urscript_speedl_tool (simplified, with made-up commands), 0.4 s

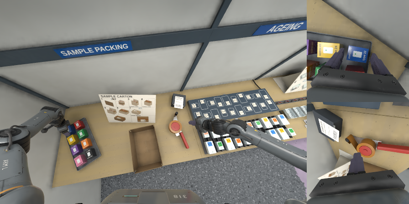R 276 749 154, -41 86 30, 34 45 -82, 0. L -707 851 119, -31 93 -21, -54 0 84, 80. Base. Head 0 67. Camera 1732, 0 92 39, 100 0 0

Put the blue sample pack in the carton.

right: speedl(in_tool([0.000, 0.000, 0.000, 0.00, 0.00, 0.00]), a=5)
right: rq_move(255)
left: speedl(in_tool([-0.020, 0.001, 0.051, -0.02, -0.01, 0.01]), a=5)
left: rq_move(98)
set_base([0.000, 0.000, 0.000])
set_head([0.00, 0.00])
